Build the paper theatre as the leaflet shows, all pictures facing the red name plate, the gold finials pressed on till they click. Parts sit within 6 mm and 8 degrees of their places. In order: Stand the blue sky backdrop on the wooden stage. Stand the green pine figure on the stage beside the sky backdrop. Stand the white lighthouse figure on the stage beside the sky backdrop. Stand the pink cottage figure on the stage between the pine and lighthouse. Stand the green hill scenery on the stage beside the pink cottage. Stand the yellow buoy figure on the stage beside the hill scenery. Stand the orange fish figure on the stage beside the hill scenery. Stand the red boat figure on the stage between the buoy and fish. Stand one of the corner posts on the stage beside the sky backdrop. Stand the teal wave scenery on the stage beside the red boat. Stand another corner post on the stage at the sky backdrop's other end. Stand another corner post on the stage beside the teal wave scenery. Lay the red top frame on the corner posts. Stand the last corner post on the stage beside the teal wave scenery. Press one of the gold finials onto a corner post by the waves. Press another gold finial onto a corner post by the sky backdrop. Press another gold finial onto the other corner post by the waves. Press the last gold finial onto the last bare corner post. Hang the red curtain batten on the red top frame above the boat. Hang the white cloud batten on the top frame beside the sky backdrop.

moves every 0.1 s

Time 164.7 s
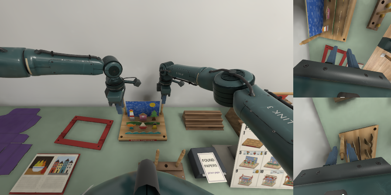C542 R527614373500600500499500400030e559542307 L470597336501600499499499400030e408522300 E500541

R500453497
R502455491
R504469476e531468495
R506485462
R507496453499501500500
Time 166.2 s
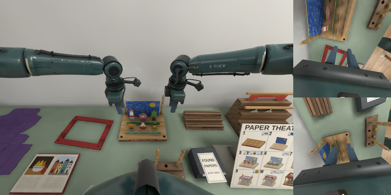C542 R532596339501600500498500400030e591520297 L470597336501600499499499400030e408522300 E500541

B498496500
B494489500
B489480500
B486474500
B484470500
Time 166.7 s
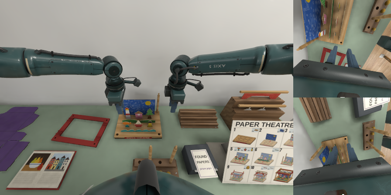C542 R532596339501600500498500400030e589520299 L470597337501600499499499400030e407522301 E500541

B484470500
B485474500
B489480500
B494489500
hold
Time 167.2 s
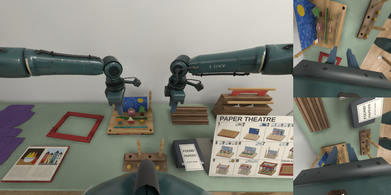C542 R531596339500600500498500400030e590520298 L470597337500600499499499400030e408522300 E500541

hold
hold
hold
hold
hold
hold
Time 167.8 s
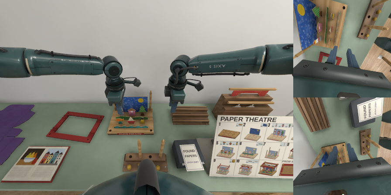C542 R532596339501600500498500400030e590520298 L470597336501600499499499400030e408522300 E500541

L506500489
L513501477
L521501464
L525501456e510493503
L528501452e513491504
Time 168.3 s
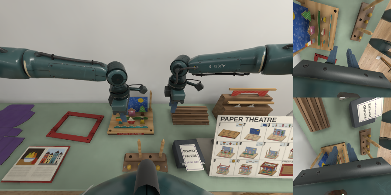C542 R532596339501600500498500400030e591520298 L478597323501600499499499400030e410520300 E500541

L528502451e518492506
L527502452
L524502456
L518503467
L512505479
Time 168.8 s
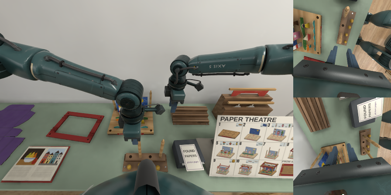C542 R532596339501600500498500400030e590520298 L490598300500600499499499400030e420518304 E500541

L506504490
hold
hold
hold
hold
L500505510
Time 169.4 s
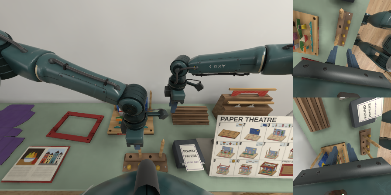C542 R532596339501600500498500400030e590520298 L492599298500600499499499400030e422518304 E500541

L501511518
L500516517
L500518510e504508503
L500519504e504508503
L501518501e504508503
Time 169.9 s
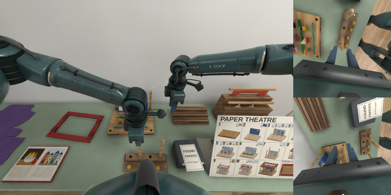C542 R532596339501600500498500400030e590520298 L492607304500600499499499400030e423523306 E500541

L500518500
L500517500
L500517500
L500518500
L500518500
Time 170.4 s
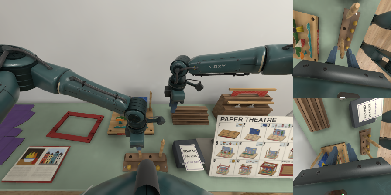C542 R532596339501600500498500400030e590520298 L492617304500600499499499400030e425528307 E500541

L500518500
L500517500
L500515500
L500509500
hold
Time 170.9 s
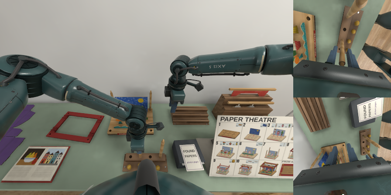C542 R532596339501600500498500400030e590520298 L492625304500600499499499400030e427534308 E500541

hold
L500500500500499500470
hold
hold
hold
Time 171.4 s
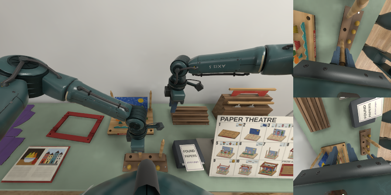C542 R532596339501600500498500400030e590520298 L492625304500600499500499400013e427534308 E500541

hold
hold
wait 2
L500488500
L499476500e495482497
L494465504500500499500e487476494
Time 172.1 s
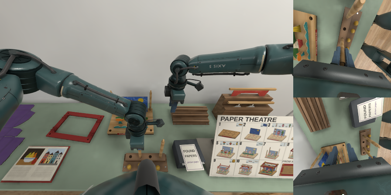C542 R532596339501600500498500400030e590519298 L491618304500600499500499400013e426530307 E500541

L488462509500500498500e476475490
L477465517500500497500
L467473522500500496500
L461479527500500495500
L459485528500500494500
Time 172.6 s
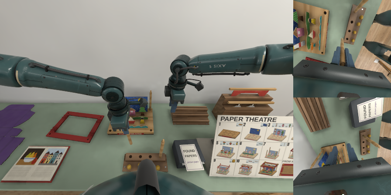C542 R532596339500600500498500400030e591520298 L477603315508600499500499400013e407522299 E500541

L458491529500500494500
L458495530500500495500
L457500530500500495500e473506479
L458503529500499495500
L458507529500499494500
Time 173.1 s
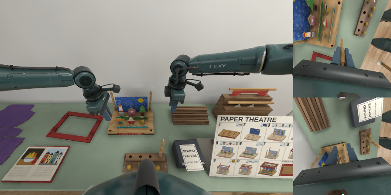C542 R532596339500600500498500400030e591520298 L455602330518598499501499400013e389526288 E500541

L459511529500500494500
L462514527500500495500
L467514523501500496500
L477515516
L487514509501500499500
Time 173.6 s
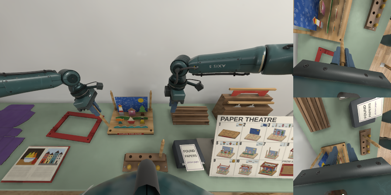C542 R532596339501600500498500400030e591520298 L439609341526597499501499400013e384533283 E500541

L495509504
hold
hold
hold
L501508499e501500501
L501517499e504503505
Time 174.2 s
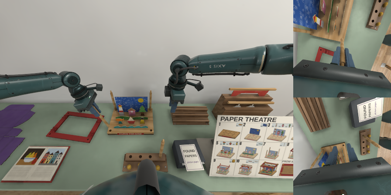C542 R532596339501600500498500400030e590520298 L438612342526597500501499400013e384534284 E500541

L501519500
L500515500
L500512500
L500509500
L500507500
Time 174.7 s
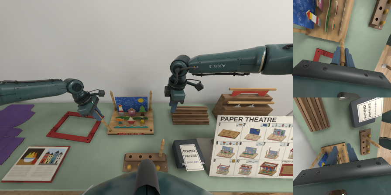C542 R532596339501600500498500400030e590520298 L438620342526597500501499400013e386537285 E500541

L500505500
L500503500
L499502500
hold
L498501500
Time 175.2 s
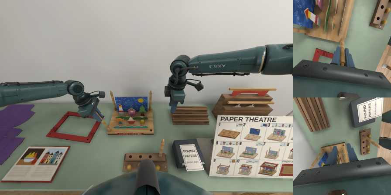C542 R532596339501600500498500400030e590520298 L438621342526597500501499400013e386538285 E500541

L499500500499499501500
L500500500499499503500
L504499500500500506500
L508499500500501510500
L510499500500500512500
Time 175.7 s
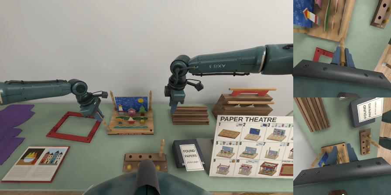C542 R532596339501600500498500400030e590520298 L439621342518598499501499400013e388536288 E500541

L510500500500500511500
L508501500500500509500
L507501500500500508500
L506502500500500506500
L505502500500500505500
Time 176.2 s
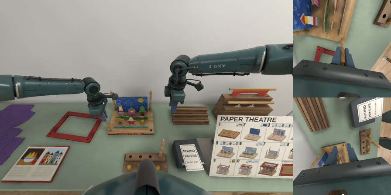C542 R532596339501600500498500400030e590520298 L444621342503600499502499400013e395534294 E500541

L503502500
hold
hold
hold
L501502500
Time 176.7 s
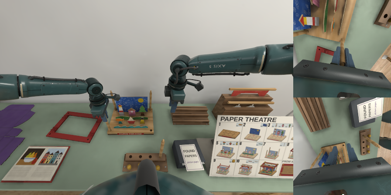C542 R532596339501600500498500400030e590520298 L444622342500600499502499400013e397534295 E500541

L501504500
L501505500e503499502
L500505500
hold
L500502500500500500517
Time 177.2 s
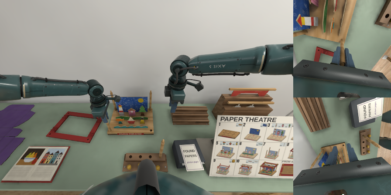C542 R532596339501600500498500400030e590520298 L445624342500600499502499400013e398534296 E500541

hold
hold
hold
L500498500
L500487500
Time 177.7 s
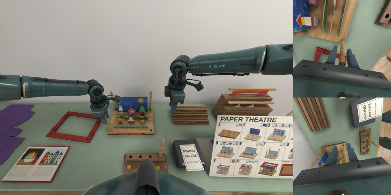C542 R532596339501600500498500400030e590520298 L445624342500600499502499400030e398534296 E500541

L500474500
L500459500
L499451500500500500512e494477492
L491451500499501500500e490478488
L481460498e486482484
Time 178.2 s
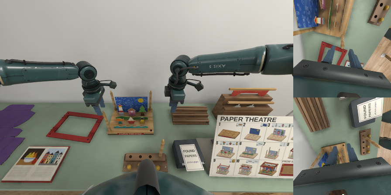C542 R532596339500600500498500400030e590520298 L442602342500600499501499400042e394525292 E500541

L466484497500502500500
L453508496500503500500
L447522495499503500500
L447525495500503500500
L447524495500503500500e482510479
